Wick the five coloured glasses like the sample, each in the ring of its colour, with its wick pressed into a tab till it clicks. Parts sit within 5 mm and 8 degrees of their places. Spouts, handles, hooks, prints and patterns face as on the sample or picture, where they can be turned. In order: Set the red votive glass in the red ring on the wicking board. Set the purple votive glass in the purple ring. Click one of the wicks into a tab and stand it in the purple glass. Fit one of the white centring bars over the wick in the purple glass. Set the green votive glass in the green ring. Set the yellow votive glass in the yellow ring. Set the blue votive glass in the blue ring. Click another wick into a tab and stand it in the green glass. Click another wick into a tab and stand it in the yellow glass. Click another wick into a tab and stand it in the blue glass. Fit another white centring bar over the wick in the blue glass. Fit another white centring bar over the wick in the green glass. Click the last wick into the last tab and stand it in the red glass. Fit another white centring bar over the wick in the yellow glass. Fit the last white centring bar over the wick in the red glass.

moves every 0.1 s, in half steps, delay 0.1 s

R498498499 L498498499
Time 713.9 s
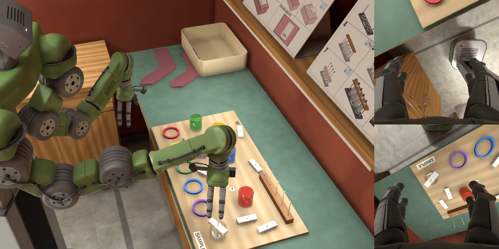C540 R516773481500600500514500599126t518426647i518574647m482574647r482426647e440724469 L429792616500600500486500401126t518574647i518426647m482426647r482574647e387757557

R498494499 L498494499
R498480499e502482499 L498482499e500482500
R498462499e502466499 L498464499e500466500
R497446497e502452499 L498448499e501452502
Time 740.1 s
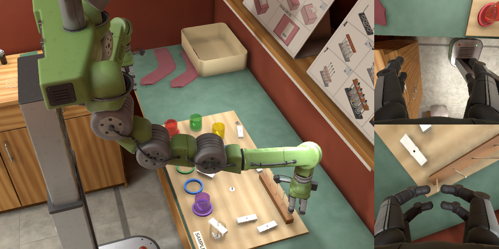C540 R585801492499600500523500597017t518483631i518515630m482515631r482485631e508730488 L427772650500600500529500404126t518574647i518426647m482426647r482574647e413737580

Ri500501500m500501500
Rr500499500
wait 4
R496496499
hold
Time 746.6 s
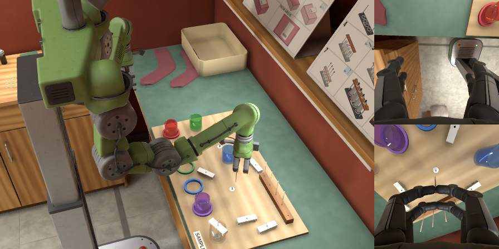C540 R541791529500600500523500597000t518492630i518506630m482506630r482494630e472744498 L426773650500600500529500404126t518574647i518426647m482426647r482574647e413737580

hold
R497498497
hold
hold
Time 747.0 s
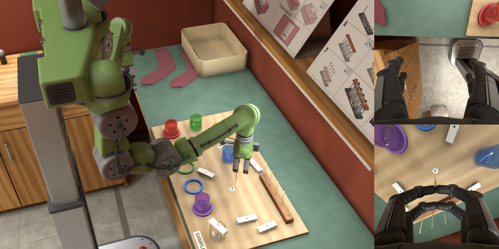C540 R541791529500600500523500597000t518492630i518506630m482506630r482494630e472744498 L427772650500600500529500404126t518574647i518426647m482426647r482574647e413737580

hold
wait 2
R499500498
hold
hold
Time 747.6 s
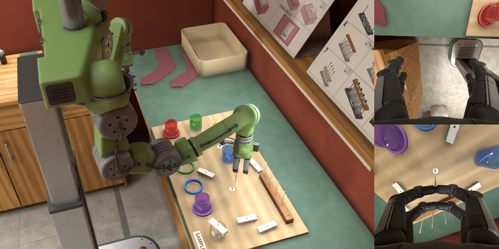C540 R541791529500600500523500597000t518492630i518506630m482506630r482494630e472744498 L426772650500600500529500404126t518574647i518426647m482426647r482574647e413737580

hold
hold
R499500498
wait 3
R491508498
R485516500
R484524501502500499500
R486524502
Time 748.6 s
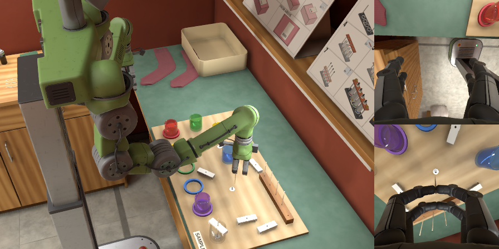C540 R540793529500600500523500597000t518492630i518506630m482506630r482494630e471745498 L427772650500600500529500404126t518574647i518426647m482426647r482574647e413737580

R492522500
R496518499
R498514499
R498514499
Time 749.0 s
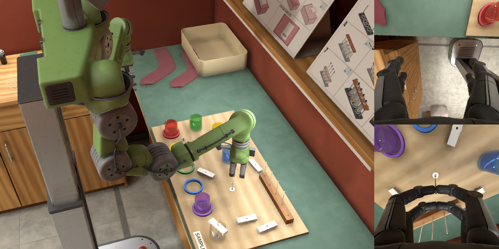C540 R539798530500600501523499597000t518492630i518506630m482506630r482494630e469748497 L426772650500600500529500404126t518574647i518426647m482426647r482574647e413737580

R498510499
hold
hold
hold
